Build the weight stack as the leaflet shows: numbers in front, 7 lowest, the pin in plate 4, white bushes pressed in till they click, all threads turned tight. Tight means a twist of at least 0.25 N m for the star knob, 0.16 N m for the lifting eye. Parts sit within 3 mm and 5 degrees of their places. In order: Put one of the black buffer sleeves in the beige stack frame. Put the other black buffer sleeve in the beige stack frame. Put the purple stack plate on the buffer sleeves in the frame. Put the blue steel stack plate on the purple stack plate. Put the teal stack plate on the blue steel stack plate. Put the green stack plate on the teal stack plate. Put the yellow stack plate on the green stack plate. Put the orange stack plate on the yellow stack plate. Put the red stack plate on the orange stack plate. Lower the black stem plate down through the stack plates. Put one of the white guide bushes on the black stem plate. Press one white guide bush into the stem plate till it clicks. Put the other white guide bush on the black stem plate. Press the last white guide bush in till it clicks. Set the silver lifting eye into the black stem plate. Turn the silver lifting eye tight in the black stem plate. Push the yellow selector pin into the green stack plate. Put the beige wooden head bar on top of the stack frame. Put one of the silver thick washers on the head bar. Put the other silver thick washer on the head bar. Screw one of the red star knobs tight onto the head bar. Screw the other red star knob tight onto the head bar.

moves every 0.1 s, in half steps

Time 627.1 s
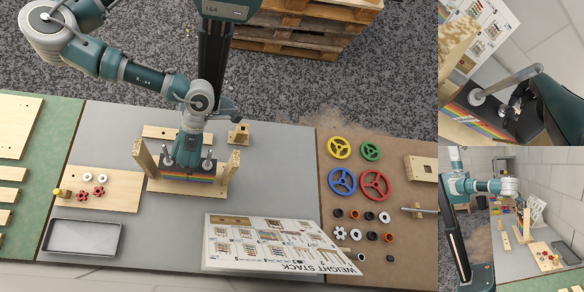C569 R495670299484599502488500401000t518536606i519554608m506545563r490543556l478542551e429602347

hold
hold
hold
R500502502500504500500
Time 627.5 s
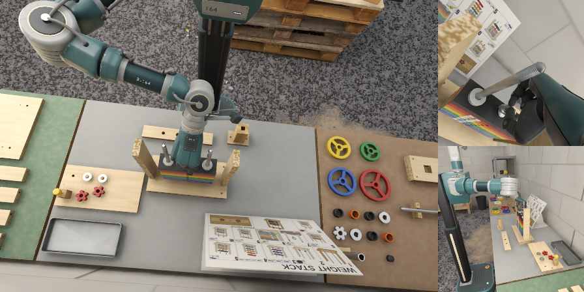C569 R495671299484599502488500401000t518536606i519554608m506545563r490543556l478542551e429602347

R498504504500510500500
R500504504500520500500
R500502502500528500500e524500485
R500502502500534502500
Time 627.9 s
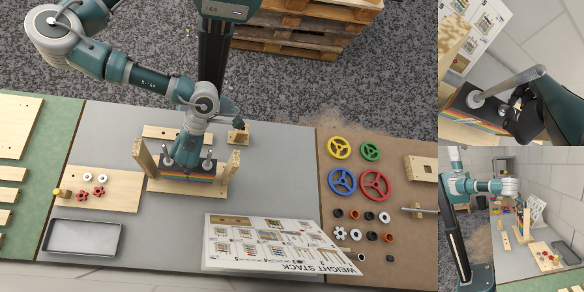C569 R494671300485599504475500403000t517536606i519553608m506545563r490543556l478542551e431603346

R500500500500536502500
R500500500500536500500
R500500502500534500500t502505498
R500500502500530500500
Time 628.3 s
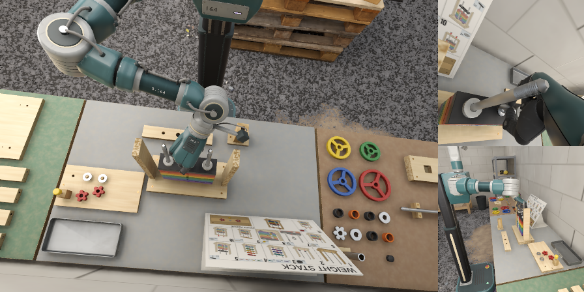C569 R494671300486599509449500414000t517535606i519553608m506545563r490543556l478542551e437604343

R500500502500524502500t502504498i501496497
R500500502500514500500t500501499i500499499
R502500502500506500500t500499500i500501500
Rt500499500i500502500
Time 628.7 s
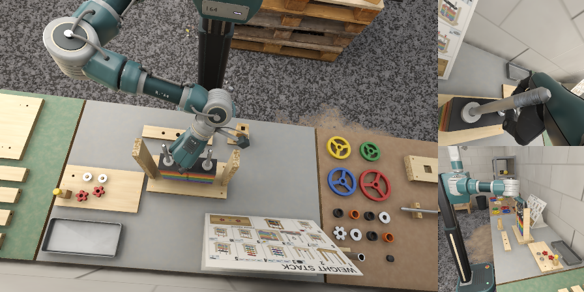C569 R494671300487599510441500419000t518535606i519554608m506545563r490543556l478542551e439606342

R502500502t500498500i500503500
Rt500497501i500503500
Rt500494501i499507500m500499502r500499501l500499501
Rt500494500i499508500m500499505r500499502
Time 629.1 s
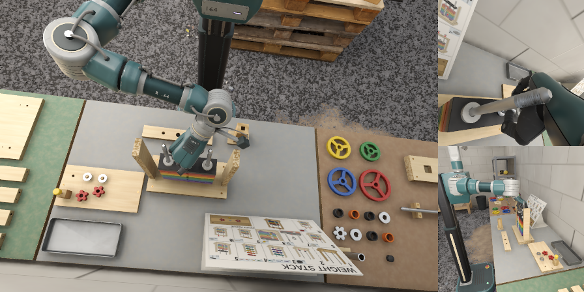C569 R494671300487599510441500419005t517531607i519558608m506545563r490543556l478541551e439606342

Rt500497500i499506500m500500506r500498506l501498505
Rt500501500i499503500m500500506r500499504l501499504
R502496502m500500506r500499507
R502484502m500499505r500499505l500500502
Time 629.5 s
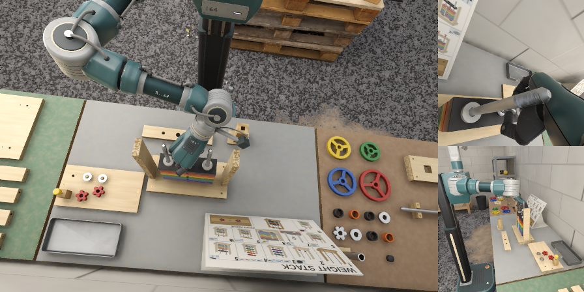C569 R494671300487599510441500419010t517529607i518564608m506544572r490541563l478540555e439606342

R502472504496500500500r500499503
R507472509486504504500r500500502l500500502e504484498
R510480517472510505500e513478492
R512486519467512508500l500500502e531462486
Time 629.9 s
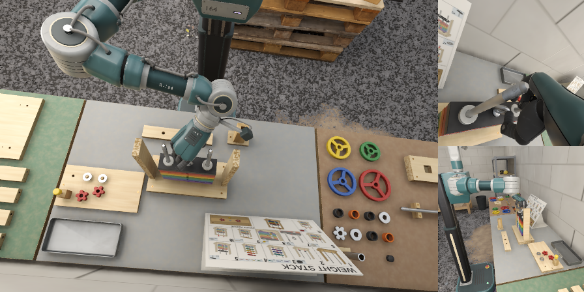C569 R495666301485599497438488422009t518530607i518564608m506543574r490540566l478540558e440602341

R510490521465512508500e539454486
R510490519465514508500e548456482
R510490521467514508500l501500501e559460483
R510490517469510508500e557466486
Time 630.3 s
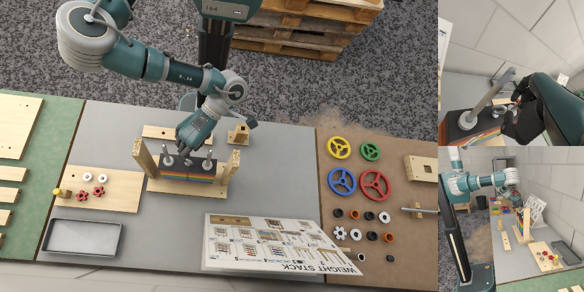C569 R497664304478594474433466434009t518530607i518564608m506543574r490540566l479539559e450592337

R508496515475508507500e543488489
R505494508486506504500
hold
hold
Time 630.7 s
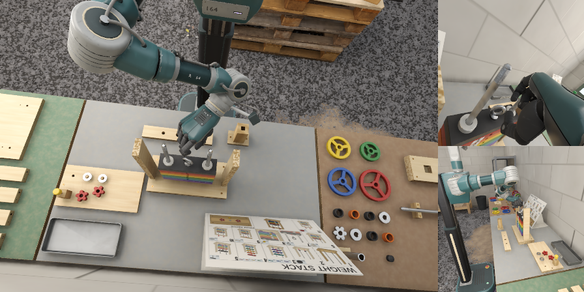C569 R497663305475591467432459440009t518530607i518564608m506543574r490540566l479539559e456591336

R502500502500500500500
hold
Rt512506502i499505503m500500505r500500501
Rt535522499i499535510m498511532r500498514l500499506
Rt545540489i502560502m496554551r496523546l496506528
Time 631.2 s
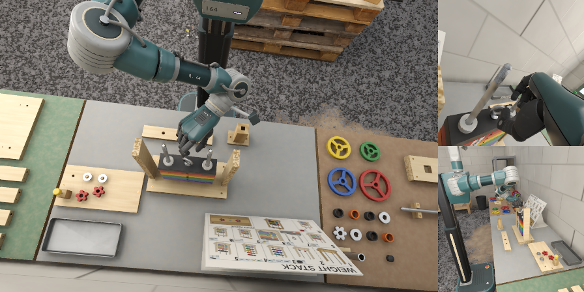C569 R497663305475591467432459440008t525533608i517568610m506543578r490540567l479539560e456591336

Rt535552475i508566486m498598528r492574548l487539544
Rt508553467i508540483m500596493r492604512l478575523
Rt493537473i507516489m502557476r496580484l483574497
Rt490518488i503506495m501512491r499534485l494543484
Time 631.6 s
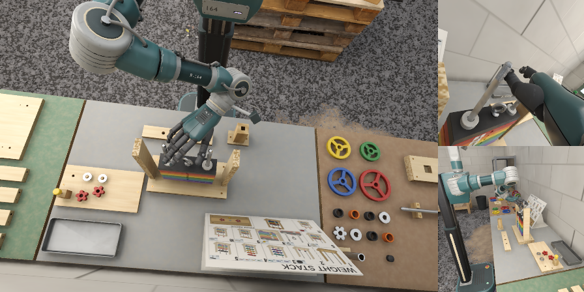C569 R499663306476591467432460439031t564597577i525638602m504648607r485609621l459607598e456592336

Rt494503501i499494506m500492506r499525487
Rt496486510i491463524m499452521r498485507l500495503
Rt488471513i490430527m500411500r500435506l508459515
Rt477458508i495421514m502412467r501412476l517427495
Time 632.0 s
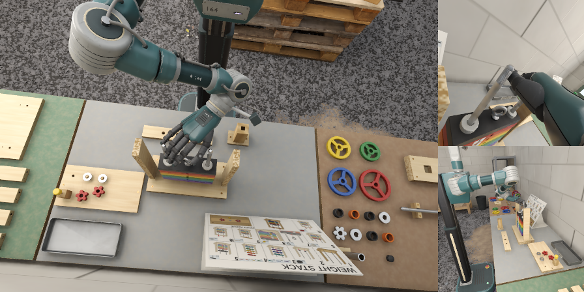C569 R498663304474591467432459439000t553589585i517605624m503597625r488608618l460606598e456591336

Rt469456496i500447502m503446453r501432450l518433468
Rt477470493i502475496r503473454l505463461
Rt488485496i500494499l505492476
Rt495497499i500498499m500499494r501499494l503500490
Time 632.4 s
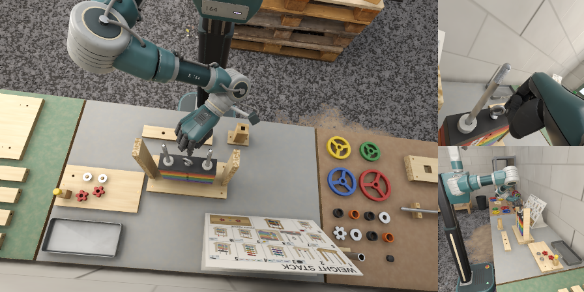C569 R497663305475591467432459440000t524547582i517551625m506544579r490540568l476539565e455591336

R502502502t497497499i500496499r500500498
R504516504l501500497
R506530503
R506536501i500499500
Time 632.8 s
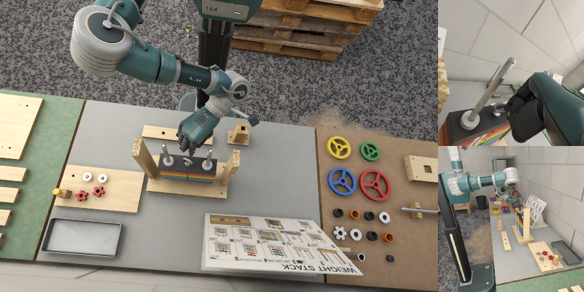C569 R497666305475591467432459440000t521545581i517548625m506543574r490540566l478539560e456594335

R506532499
R511518487
R515506474
R506500467e512496499
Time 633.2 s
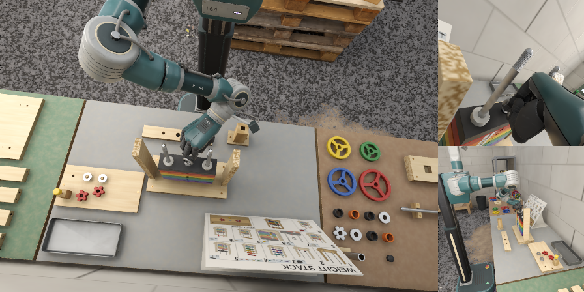C569 R499671302475591467432459440000t521544581i517547624m506543574r490540566l478539560e459597335

R492500467e498490502
R473498479498500500500
R463498496
R462498516
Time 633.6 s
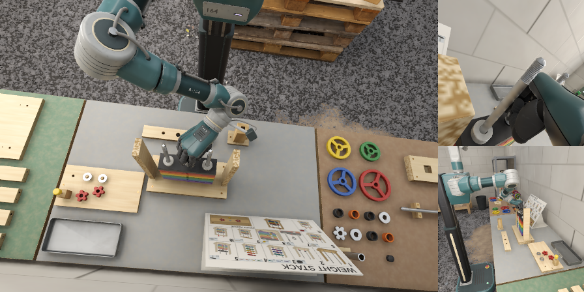C569 R496671297475591466432458440000t521544581i518545624m506543574r490540566l478539560e456595336

R472500533i499504501
R491500541i499504501
R511500543
R532500531i500502501e525504491
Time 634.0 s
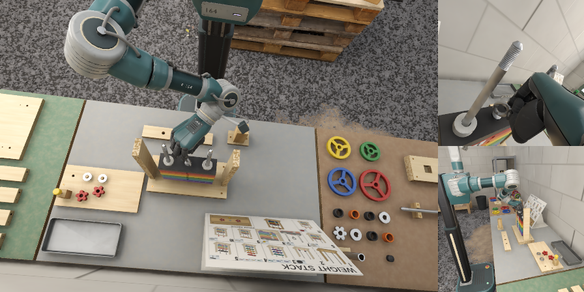C569 R492671303474590466431458440000t521544581i517551625m506543574r490540566l478539560e453596336

R544500511i500501500
R543500487i500499500
R531502472i501497499
R510498463i500499500
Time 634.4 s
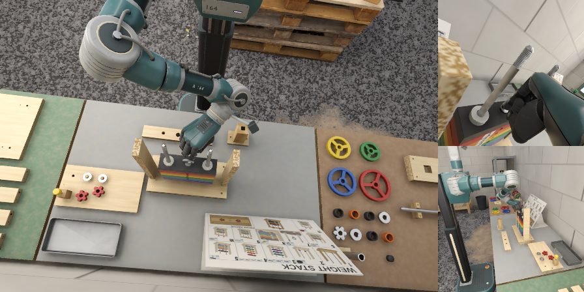C569 R498672303474591467432458440000t521544581i516552626m506543574r490540566l478539560e459597335

R496496462
R482496468i500498499
R467500494i500502501e469488510
R464498520e469490509
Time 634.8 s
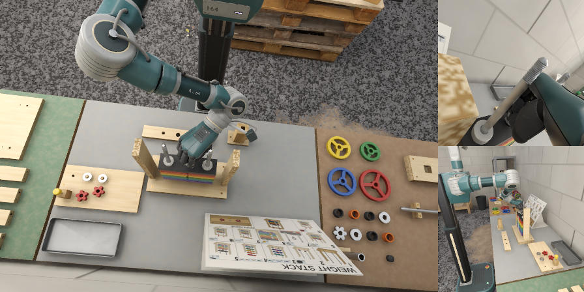C569 R496671297475591466432458440000t521544581i518545623m506543574r490540566l478539560e456596335

R472498537e477494507
R491498543i499502501
R511500541
R531502529i500497499
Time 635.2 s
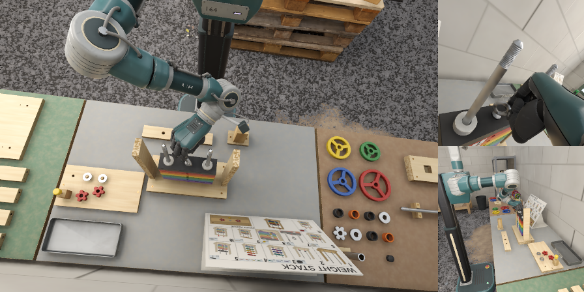C569 R492671303475590466431458440000t521544581i516552626m506543574r490540566l478539560e453596336

R543500509i501495499
R541500489
R531500472i501495498
R510500463i501496499e510494499
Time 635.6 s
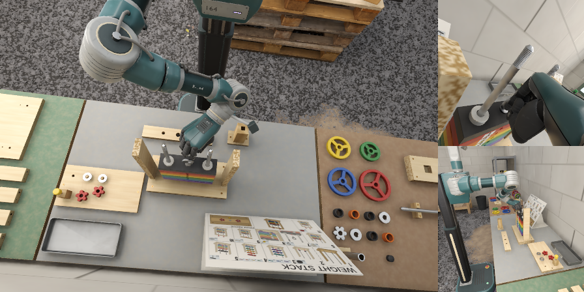C569 R498672303474591467432458440000t521544581i517550625m506543574r490540566l478539560e459598335

R496498464i501496499
R475498479i500497499
R462498498i499501500
R460500523i499503501
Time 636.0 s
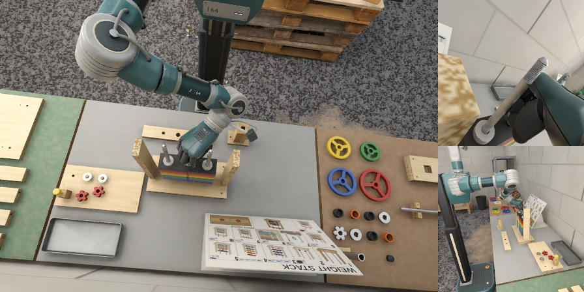C569 R496671296475591466432458440000t521544581i518541622m506543574r490540566l478539560e456596335

R468502540i499506503
R491500545i499506502
R511500543e514506496
R531502529e531506492
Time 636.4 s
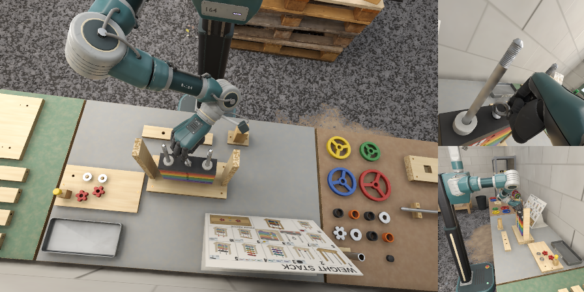C569 R492671304474590466431458440000t521544581i517550625m506543574r490540566l478539560e453596336

R545502509
R541500487i500498499
R527498471
R506500465i499500500
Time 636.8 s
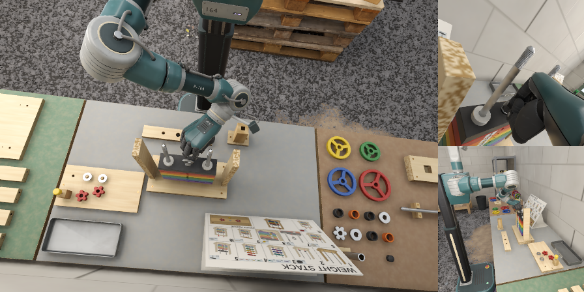C569 R499672302474591466432458440000t521544580i518545623m506543574r490540566l478539560e459597335

R486502469i499502501
R468500483i499502501
R464498502i499503501e471488507
R470498521
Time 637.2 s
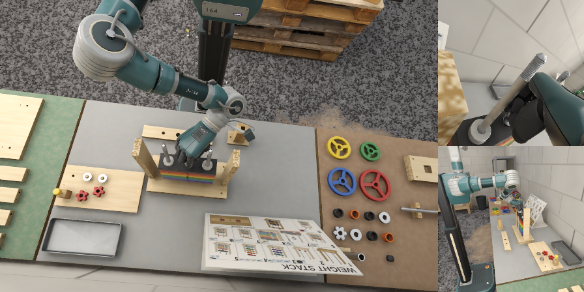C569 R494672297475591466432458440000t521544581i517546624m506543574r490540566l478539560e455596336

R481500532
R500502536
R516500536i500497499
R525500527i501496499
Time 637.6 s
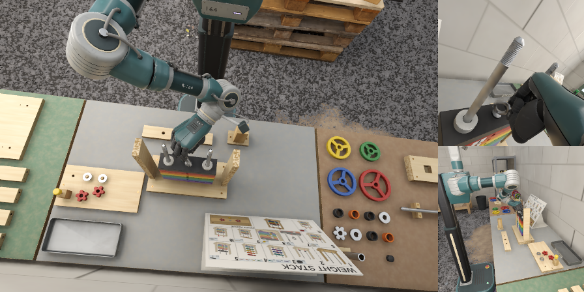C569 R492672303475591466432458440000t521544581i516552626m506543574r490540566l478539560e453596336

R528500513
R526500501i501494498
R521500494i501494498
R517500490i501494498
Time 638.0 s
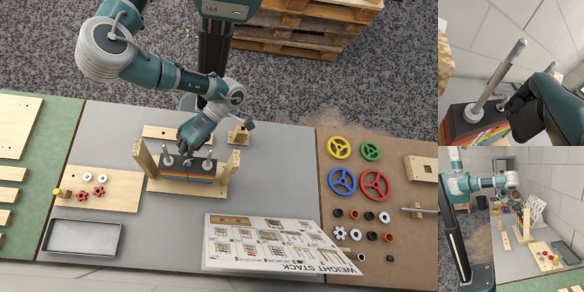C569 R496672305474591466432458440000t521544581i517548624m506543574r490540566l478539560e457598335

R513500487i501496499e514494498
R508498485e510494499
R504498485
R504498485
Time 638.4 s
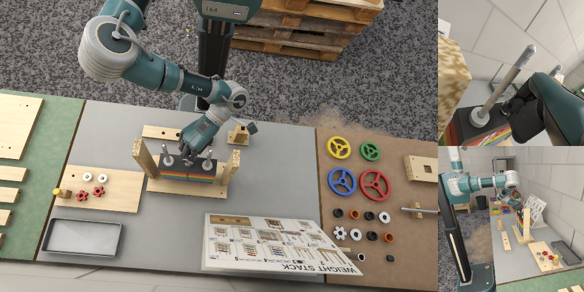C569 R498672302474591466432458440000t521544580i518543623m506543574r490540566l478539560e458597335

R503500488i500499500
R501498488i499503501
R497498490i499504502
Ri499505502
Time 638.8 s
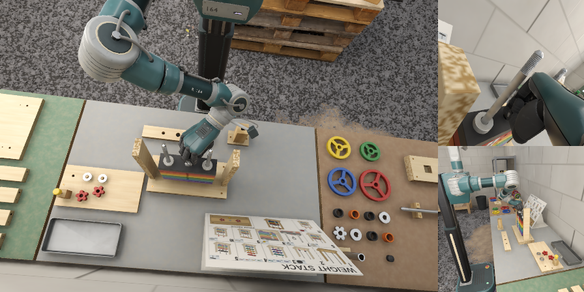C569 R498672299475591466432458440000t521544580i518541622m506543574r490540566l478539560e458597335

Ri499506502
Ri499504501
hold
R500496500
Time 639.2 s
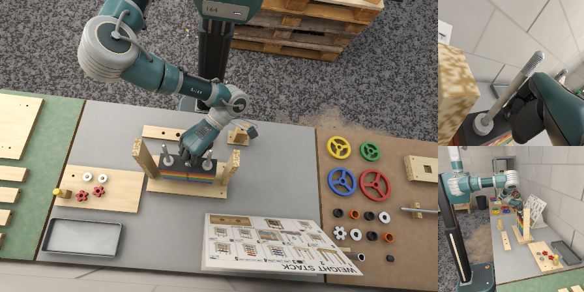C569 R498672299475591466432458440000t521543580i518543623m506543574r490540566l478539560e458597335

R500480502i499505502
R500464502
R500458502i499506502
R500462502i498508502e498470504
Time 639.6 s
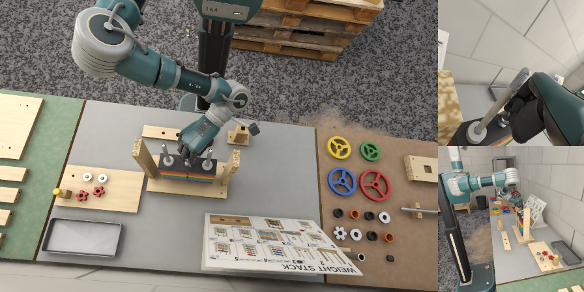C569 R497666299475591466432458440000t521544581i517547624m506543574r490540566l478539560e456594336

R502476502i499502501e500480502
Ri500501500
Ri500499500
hold
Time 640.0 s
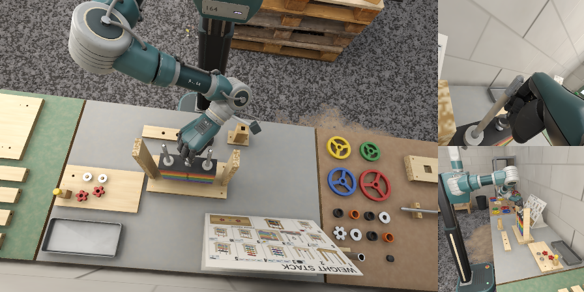C569 R497663299475591466432458440000t521544581i517549625m506543574r490540566l478539560e456591336

R500500502
R488504503
R474512503500500502500
R472524503
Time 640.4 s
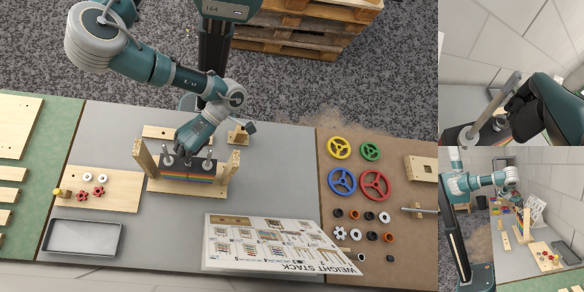C569 R494665299474590466432458440000t521544581i517548624m506543574r490540566l478539560e454591336

R478532502
R490532501
R498530504
R502518516e504506498
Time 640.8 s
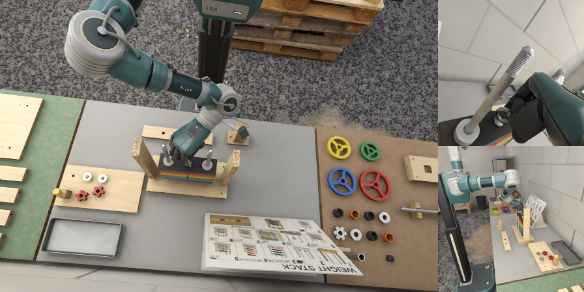C569 R491672299474590466432458440000t521544581i517548624m506543574r490540566l478539560e452596336

R503506528
R510498531
R517500528
R524500517
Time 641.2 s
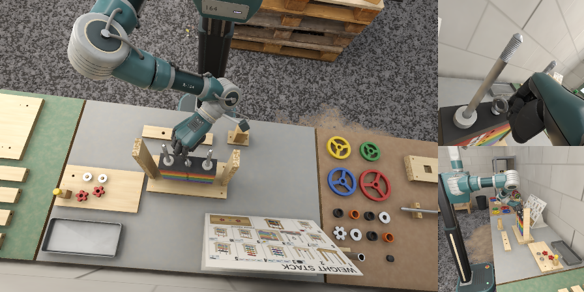C569 R492672304474590466432458440000t521544581i517552626m506543574r490540566l478539560e454597336

R529500507502498500500i500497499
R524500499
R519500494i501496499
R517498490i501494498
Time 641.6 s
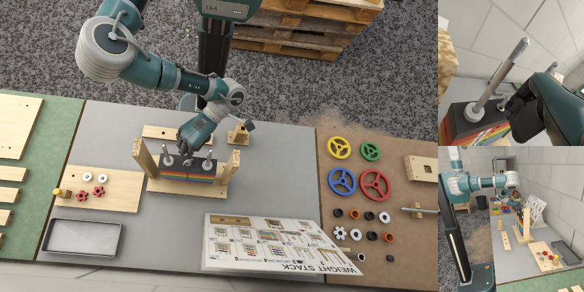C569 R497673305474591467432459439000t521544581i517549625m506543574r490540566l478539560e457598335

R515498486i501496499
R508498485i500497499
R506498483
R506498481
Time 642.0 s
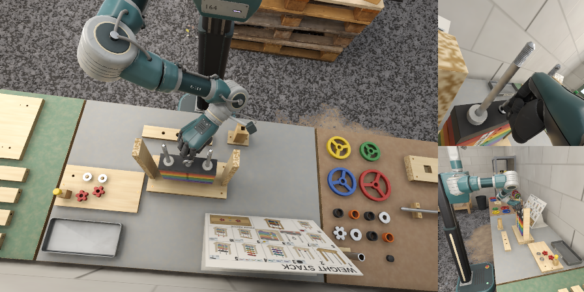C569 R497672303473591468432458439000t521544581i518545623m506543574r490540566l478539560e458598335

R505500477i500501500
R505500475i500501500
R507500475i499503501
R507498477i499505502
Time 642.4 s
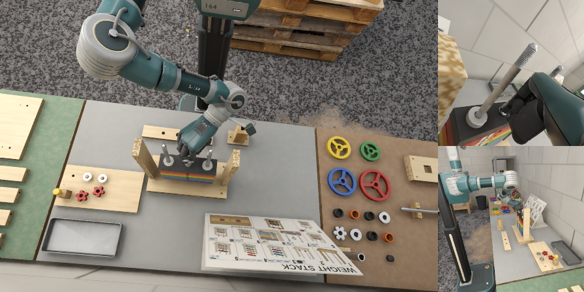C569 R496672302473591468433459439000t521543581i518542623m506543574r490540566l478539560e457598335

Ri499506502e502490500
R507500477i499506502
Ri499507502
Ri499508503
R508500481i499509503
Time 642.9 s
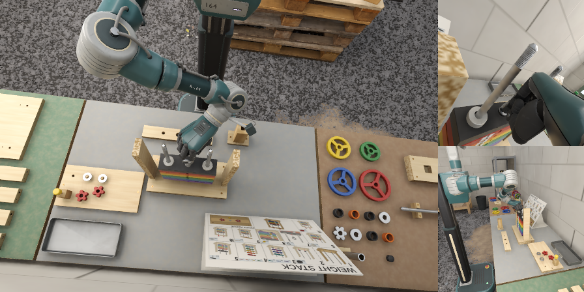C569 R496672302473591468433459439000t521543581i518543623m506543574r490540566l478539560e458597335

R511500493
R513496507i499509503
R512484513i499506502
R506468515i499505502
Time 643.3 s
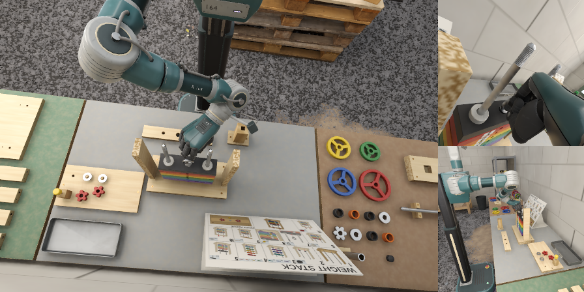C569 R498672303474591468433459439000t521544581i517550625m506543574r490540566l478539560e458597334

R488460519
R466464524496498496500e457470515
R435496533497498494500i500499500e434484523
R412518540499498494500i500498499e415496532
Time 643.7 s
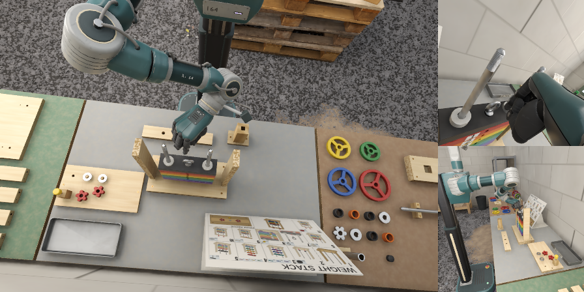C569 R491667308477591466432459439000t521544581i517550625m506543574r490540566l478539560e449593337

R402530543499496494500i500498499e406498539
R400532543499496492500e401506551
R402534541499496492500e381526570
R407530535499496492500e373540589
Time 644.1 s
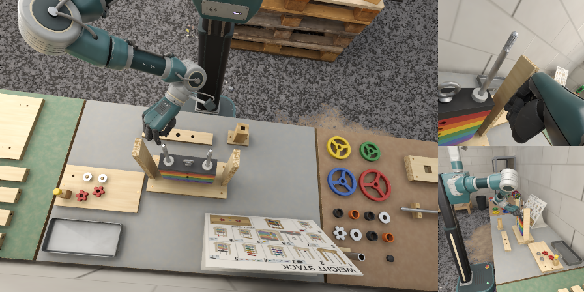C569 R470674317483592464432463437000t521544581i517548624m506543574r490540566l478539560e427595349

R440518523499498494500e419526565
Re469510528
hold
R506500499
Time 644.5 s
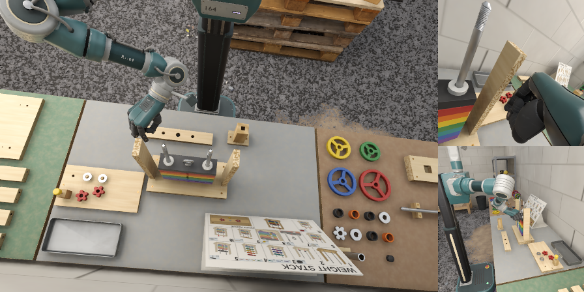C569 R462676320486592464431465436000t521544581i517548624m506543574r490540566l478539560e417599357

Ri500498500
Rt500500508i499506502
Rt498492529i497526505
Rt496468542i498545502
